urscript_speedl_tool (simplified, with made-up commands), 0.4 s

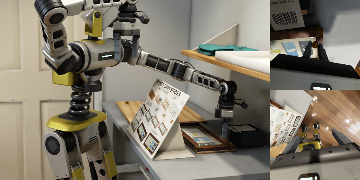R -26 166 1421, 0 100 0, -50 0 -87, 110. L 402 530 1660, -2 100 -1, -8 -1 -100, 22. Base. Camera 600, 1 20 98, 100 -3 0

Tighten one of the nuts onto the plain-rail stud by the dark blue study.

right: speedl(in_tool([0.000, 0.000, 0.000, 0.00, 0.00, 0.00]), a=5)
right: rq_move(0)
left: speedl(in_tool([0.028, 0.018, -0.004, 0.02, 0.02, -0.01]), a=5)
left: rq_move(226)
set_base([0.000, 0.000, 0.000])
